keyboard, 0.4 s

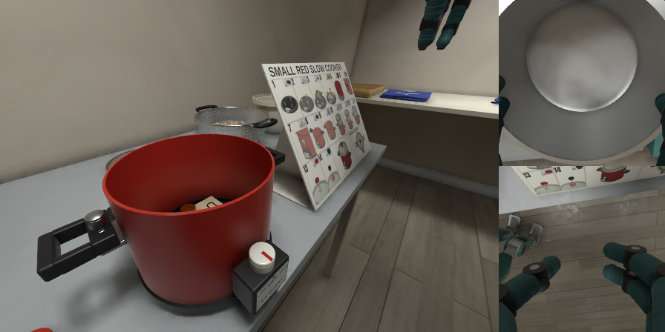R 265 -30 337, 0 100 0, 74 0 67, 40, tips 0 -29 146, 12 28 147, -12 28 147. L -676 150 7, 1 100 1, -80 1 -60, 126, tips 0 79 143, 12 -78 145, -12 -78 145. Base. Head -17 29. Camera 272, 0 48 88, 100 0 0

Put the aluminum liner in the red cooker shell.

L> f34 thumb 0 3 -3 index 0 -3 -2 middle 0 -3 -2
